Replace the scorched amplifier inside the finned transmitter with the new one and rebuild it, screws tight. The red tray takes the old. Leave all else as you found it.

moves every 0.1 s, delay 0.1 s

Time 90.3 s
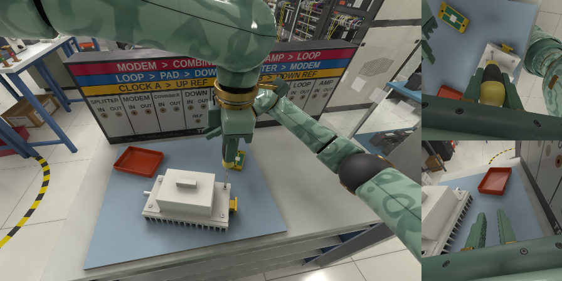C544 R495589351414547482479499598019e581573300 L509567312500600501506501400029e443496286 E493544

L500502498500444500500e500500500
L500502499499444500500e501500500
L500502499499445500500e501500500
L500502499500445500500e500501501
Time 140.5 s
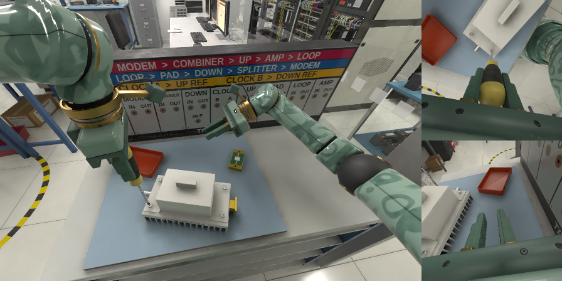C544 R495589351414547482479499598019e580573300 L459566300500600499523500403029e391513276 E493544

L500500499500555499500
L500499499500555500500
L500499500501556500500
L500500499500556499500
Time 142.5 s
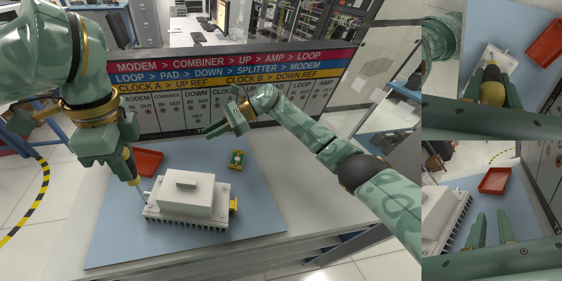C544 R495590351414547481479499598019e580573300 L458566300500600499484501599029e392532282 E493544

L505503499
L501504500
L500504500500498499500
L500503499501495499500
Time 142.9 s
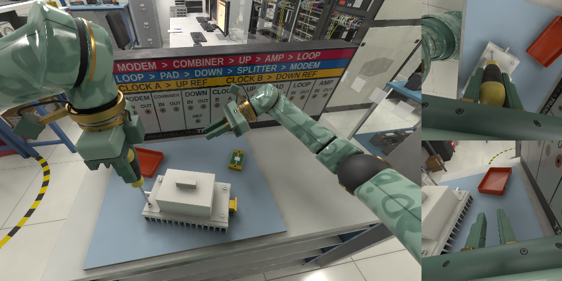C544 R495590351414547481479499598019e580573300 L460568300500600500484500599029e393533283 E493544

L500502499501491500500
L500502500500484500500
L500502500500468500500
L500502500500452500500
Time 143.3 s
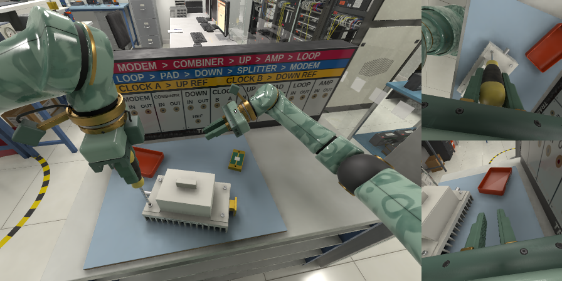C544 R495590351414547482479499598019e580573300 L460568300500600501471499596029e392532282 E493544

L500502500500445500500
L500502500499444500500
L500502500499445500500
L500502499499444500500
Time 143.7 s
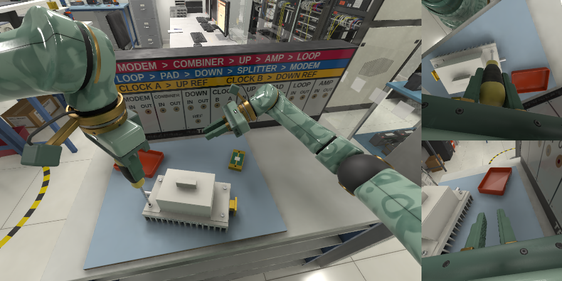C544 R495590351414547481479499598019e580573300 L460568300500600501413500549029e391524280 E493544

L500502499499444500500
L500502499499444499500
L500502498499444499500
L500502498499444499500
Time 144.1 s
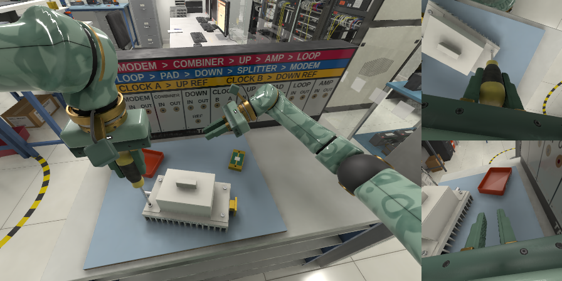C544 R495590351414547481479499598019e580573300 L460568300500600501402500479029e391514277 E493544

L500502498499444499500
L501502499499444499500
L501502499499444499500
L501502499499444499500
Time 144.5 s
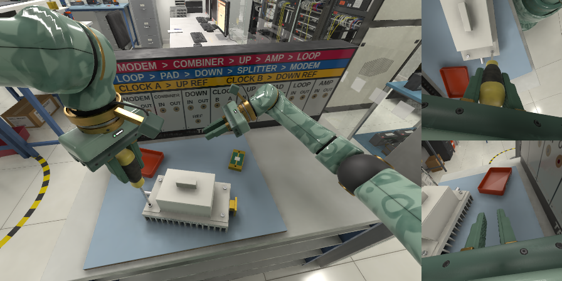C544 R495590351414547481479499598019e580573300 L459568300500600501458501409029e392505274 E493544

L501502499499443499500
L501502498499443499500
L500502498500444499500
L500502498499444499500e512478490
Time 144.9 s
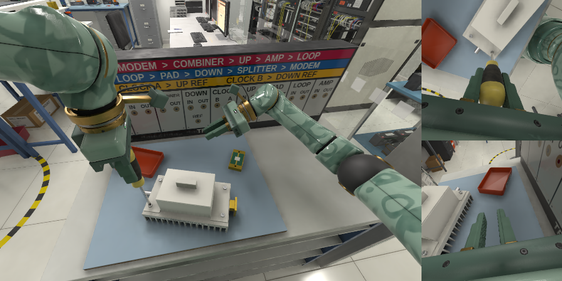C544 R495590351414547481479499598019e580573300 L459568300500600501540501408029e395496270 E493544

L501501499499444500500e512481492
L501501499499444500500e506492497
L501501499499445500500e501500501
L500501498500445499500e501499500
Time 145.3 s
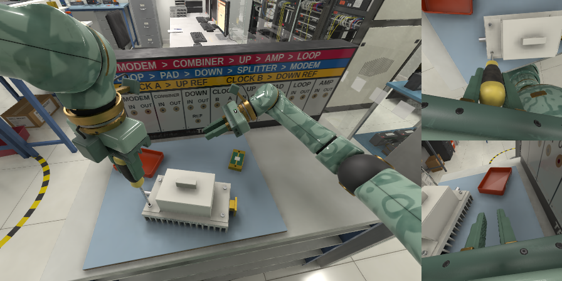C544 R495589351414547481479499598019e580573300 L460568300500600501591501458029e399489267 E493544

L500501498500444499500e500499499
L501501499499444499500e500501501
L501501500499444499500e501501501
L501501499499444499500
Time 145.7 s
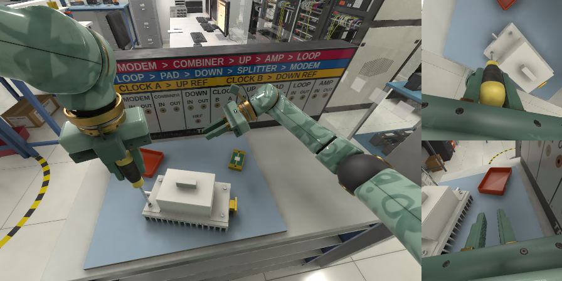C544 R495590351414547482479499598019e580573300 L460568299500600501588500547029e400488267 E493544

L501501499500445499500
L501501499500444500500
L501501499499444500500
L501502499499448500500e535471484
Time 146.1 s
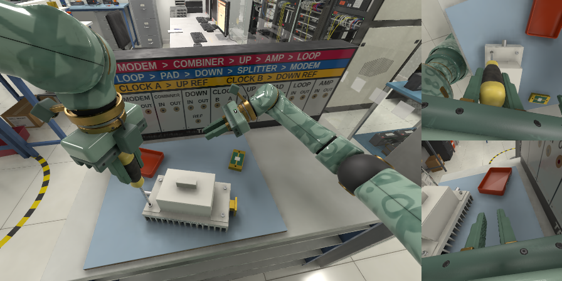C544 R495589351414547481479499598019e580573300 L460568300500600501524499597029e405482264 E493544

L500501499500468500500e531477486
L499501499500488500500
hold
L499501500
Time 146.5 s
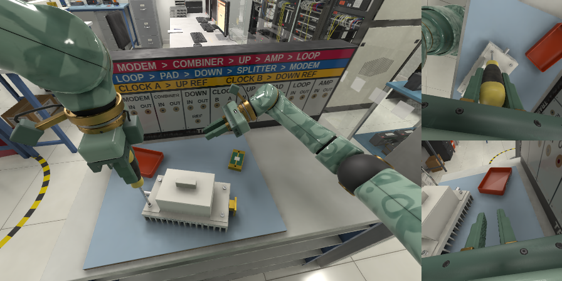C544 R495589351414547481479499598019e580573300 L460568300500600501475499597029e415473258 E493544

hold
L500497499500505501500
L500493499500513501500e489506502
L500493499500531500500e470523513
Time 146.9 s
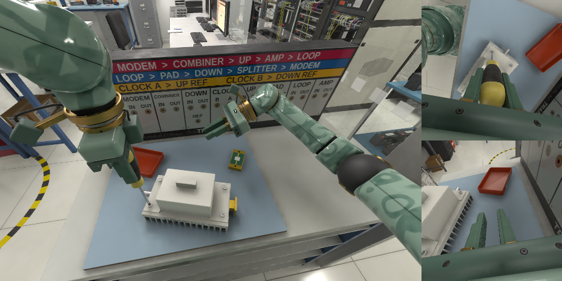C544 R495589351414547481479499598019e580573300 L460568299500600501477499597029e414474258 E493544

L499497499500547499500e465530517
L498499500500554499500
L500500500500556500500
L500499499500556500500
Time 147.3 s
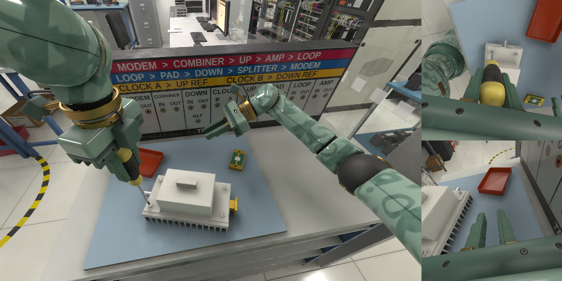C544 R495589351414547482479499598019e580573300 L460566299501600501527499596029e403484263 E493544

L500500499500555500500
L499500499500555500500
L499500499500555500500
L500499499500555500500
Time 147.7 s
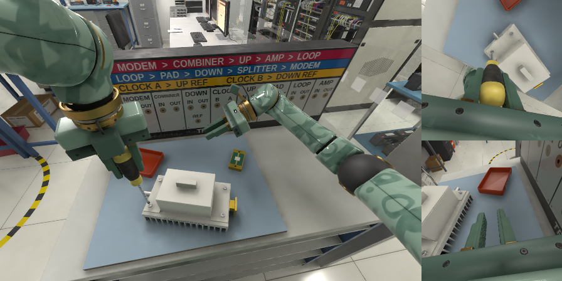C544 R495589351414547482479499598019e580573300 L459566299500600500594500534029e396494268 E493544

L499499500500556500500
L499500500500556499500
L499500500500555499500
L500500499501555500500
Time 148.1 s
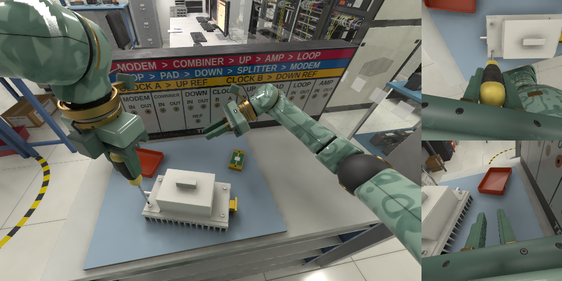C544 R495589351414547482479499598019e580573300 L459566299501600500588500453029e392503272 E493544

L500500499501555500500
L500499500500556500500
L500499500500556500500
L500500500501556500500
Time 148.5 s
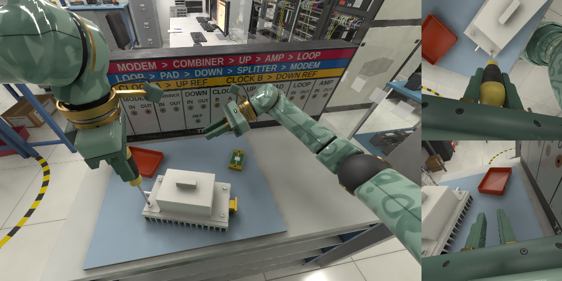C544 R495589351414547482479499598019e580573300 L459566299501600501535500406029e390512275 E493544

L500500500501555500500
L500500499500555500500
L500500499500555500500
L500499500500556500500
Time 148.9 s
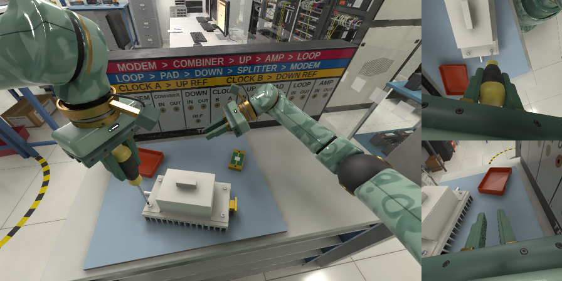C544 R495589351414547482479499598019e580573300 L459566300501600501453501412029e390521278 E493544

L500499500501555500500
L500500499501556500500
L501500499500556500500
L501499499500555500500e503508503
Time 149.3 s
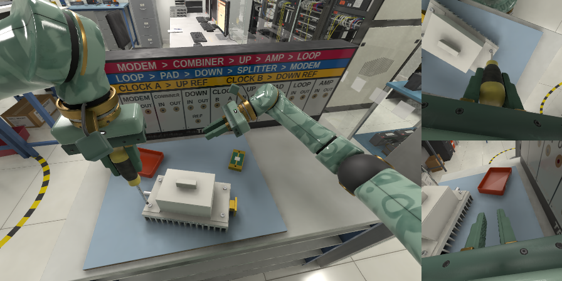C544 R495589351414547482479499598019e580573300 L458566300501600501401501486029e391530281 E493544

L500499499500555500500e500500500
L500500499500556500500e498498499
L500500499500556500500e500499500
L500499499501555500500e500502500
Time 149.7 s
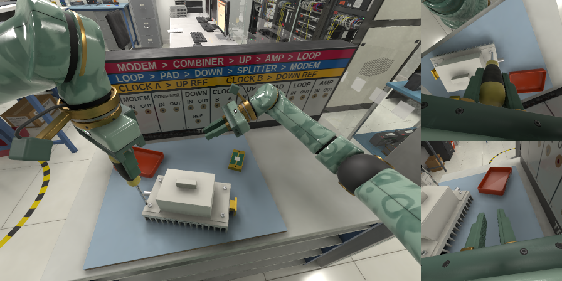C544 R495590351414547481479499598019e580573300 L459566300500600500423500564029e391532282 E493544

L500499499500551500500e499502500
L500500498500532500500
L500499499500512500500
hold
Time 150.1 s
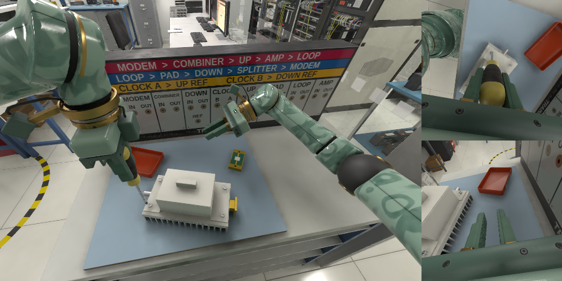C544 R495590351414547481479500598019e580573300 L459566299500600501481499598029e391532282 E493544

hold
L502501500
L505502501
L504503500
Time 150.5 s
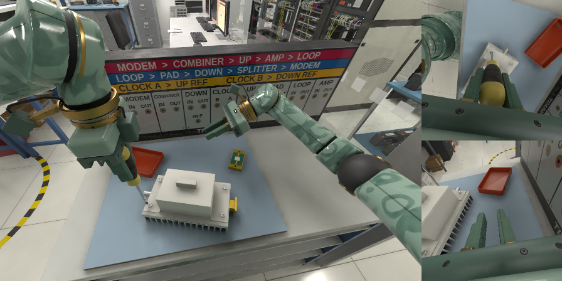C544 R495589351414547482479499598019e580573300 L459566299500600501484500599029e392533282 E493544

L502503499
L500504499500498500500
L500504500500495500500
L500502500500490500500
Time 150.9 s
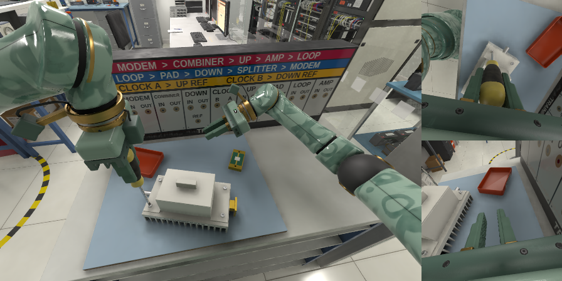C544 R495589351414547482479499598019e580573300 L460568300500600500482500598029e393534283 E493544

L500502500500484500500
L500502500500468500500
L500502500500453501500
L499502500500446501500
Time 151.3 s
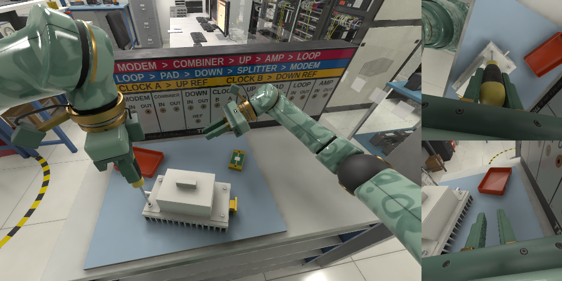C544 R495590351414547482479499598019e580573300 L460568300500600500456500590029e392531282 E493544

L499502500500444500500
L499502499500444500500
L499502499499444501500
L500502499499444501500
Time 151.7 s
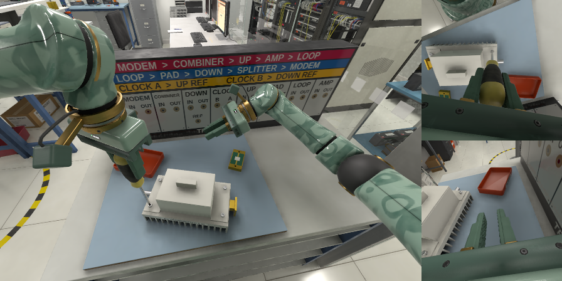C544 R495590351414547481479499598019e580573300 L460568300500600501408500539029e391521279 E493544

L500502499499444500500
L499502499499444500500
L499502499499444500500
L500502498499444500500
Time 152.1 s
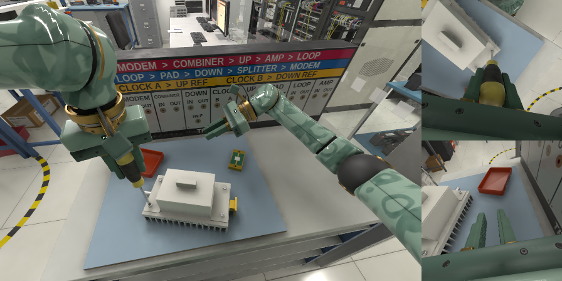C544 R495589351414547481479499598019e580573300 L459568300500600501414500450029e391512276 E493544

L500502498499444500500
L500502498499444500500
L500502498499443500500
L501502498500444500500
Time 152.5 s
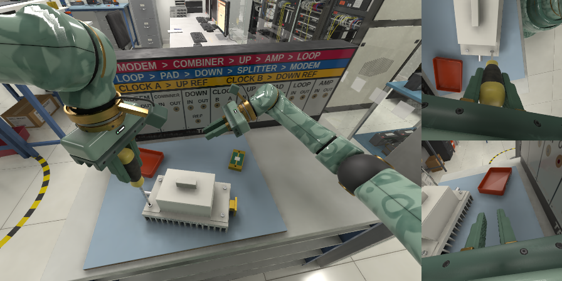C544 R495589351414547481479499598019e580573300 L459568300500600501479501402029e393503273 E493544

L501502498500444500500
L500502499500444500500
L500502499499444499500e512478490
L500502499500444500500e510482492
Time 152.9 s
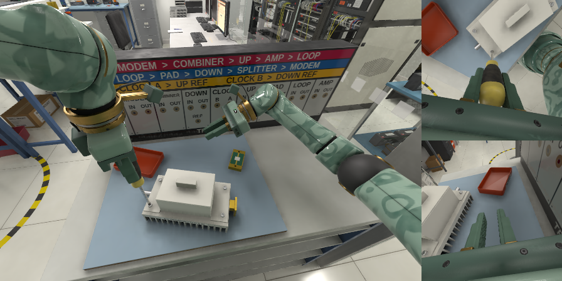C544 R495589351414547481479499598019e580573300 L459568300499600501558501418029e396494269 E493544

L501502499500444500500e505492497
L501502499500444500500e501499500
L500502500500444500500e501499500
L500502500500445500500e500500500
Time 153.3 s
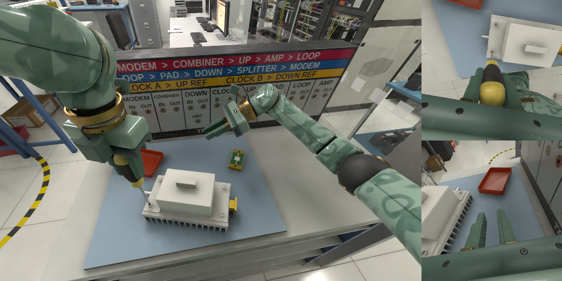C544 R495590351414547482479499598019e580573300 L459568299500600500599500488029e399489267 E493544

L500502500500444500500e500500500
L500502499500444500500e501499500
L500502499500444500500
L500502500500444501500
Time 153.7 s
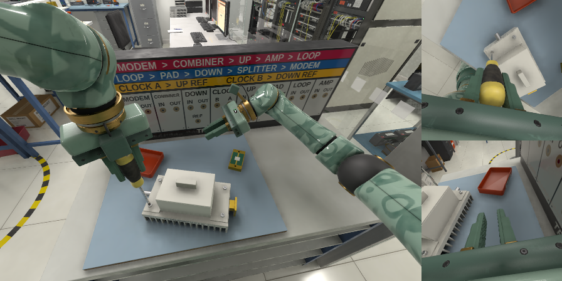C544 R495589351414547482479499598019e580573300 L460568299500600500576500565029e400488267 E493544

L500502500500443501500
L500502500500444501500
L500502499500448501500e536471483
L499502500500467501500e532477486
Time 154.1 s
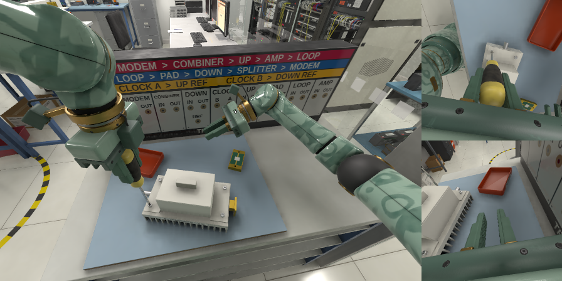C544 R495590351414547481479499598019e580573300 L460568300500600500504500600029e407480262 E493544

L499502499500487501500
hold
hold
L499497500500505501500
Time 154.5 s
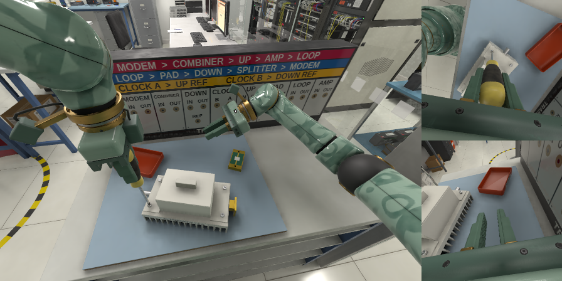C544 R495589351414547481479499598019e580573300 L460568300501600501475500597029e415473258 E493544

L499493499500513501500e489506503
L500494499499530500500e471522513
L500497499500546500500e466530518
L498500500500554500500
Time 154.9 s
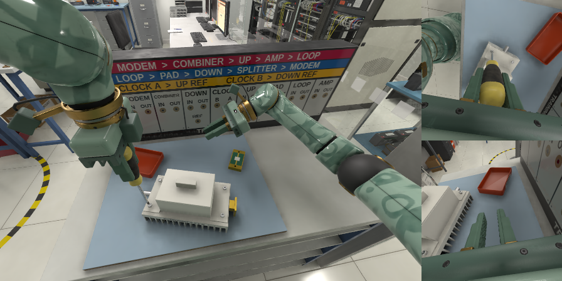C544 R495589351414547482479499598019e580573300 L460566299500600500498500600029e409478261 E493544

L499500499500555499500
L500499498500555499500
L499499499500555500500
L499500500500556500500
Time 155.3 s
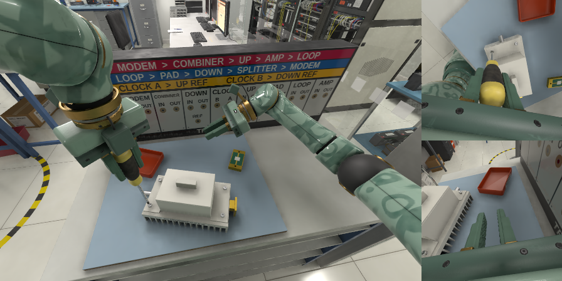C544 R495589351414547482479499598019e580573300 L459566299500600500572500570029e398489266 E493544

L500500500500556500500
L500500499500556500500
L499500499500555500500
L499500499500556500500
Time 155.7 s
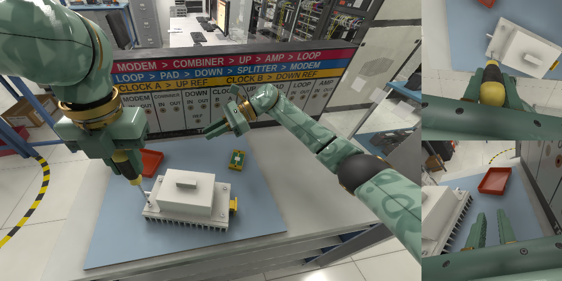C544 R495590351414547482479499598019e580573300 L459566299500600501600500493029e394499271 E493544

L499499500500555500500
L500499500499556500500
L500500500499555500500e497515506
L500500500500555500500
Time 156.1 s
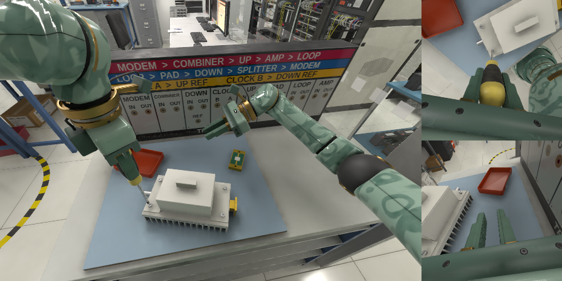C544 R495590351414547482479499598019e580573300 L459566299500600500562500421029e391508274 E493544

L499499499501555499500
L499500499500555499500
L500500500500556500500
L501500500500556500500
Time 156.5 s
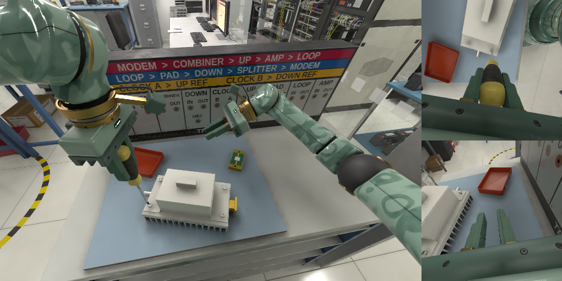C544 R495590351414547482479499598019e580573300 L458566300500600500494500400029e389516277 E493544

L501499500500556500500
L500499500500555500500e501523507
L500500499500555500500
L500500499500555500500
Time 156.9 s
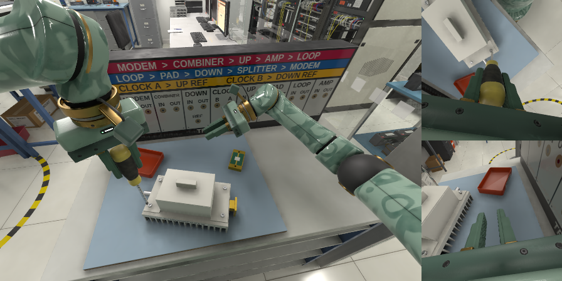C544 R495590351414547481479499598019e580573300 L458566300500600500415500447029e390525280 E493544

L500499499500556499500e503515504
L501499499500556499500e501509502
L500500499500556500500e501503501
L500500499500555500500e500500500
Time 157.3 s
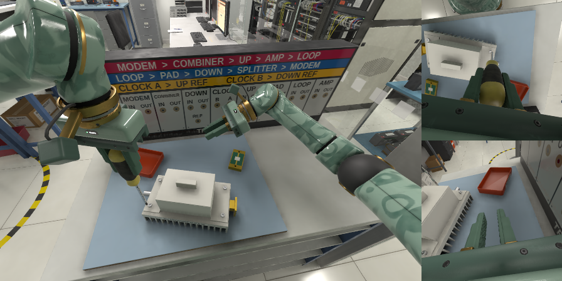C544 R495589351414547481479499598019e580573300 L458566300500600500404500527029e391531282 E493544

L500500499500555499500e499500499
L500499499500555499500e498500499
L499499498500552500500e499501500
L500499499500533500500
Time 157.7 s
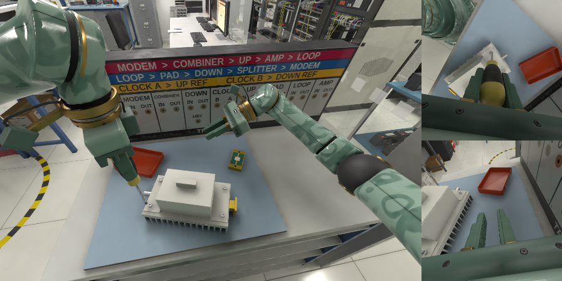C544 R495590351414547481479499598019e580573300 L458566300500600500455500589029e391532282 E493544

hold
hold
L500500499500500500500
hold
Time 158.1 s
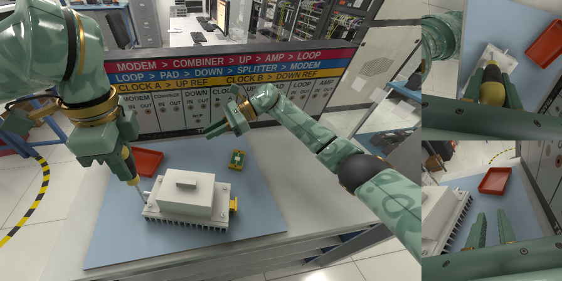C544 R495589351414547481479499598019e580573300 L458566299500600500483500599029e392532282 E493544

L503500499
L505501500
L504503500
L502504499
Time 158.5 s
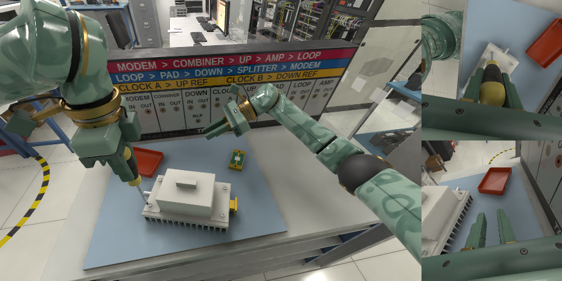C544 R495589351414547482479499598019e580573300 L459566299500600500483500599029e392532282 E493544

L500504499501498500500
L500503499500496500500
L500503500500491500500
L500502500500483500500
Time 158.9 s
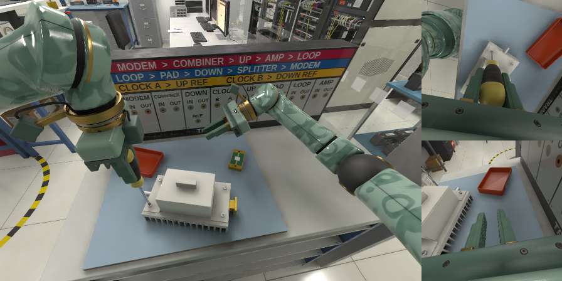C544 R495589351414547482479499598019e580573300 L460568299500600501480500598029e392534283 E493544

L500502500499468500500
L499502500499453500500
L499502499499446500500
L499502499499445501500
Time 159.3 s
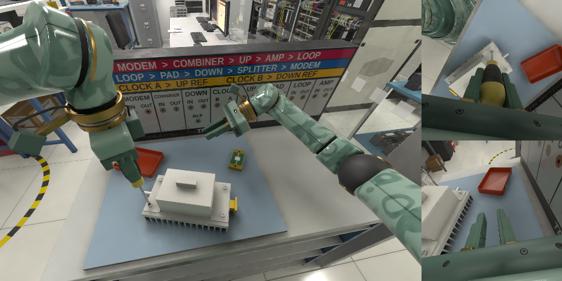C544 R495589351414547481479499598019e580573300 L460568300501600501439500579029e391528281 E493544

L500502499499444501500
L500502499499443501500
L499502499499443500500
L499502499499444500500
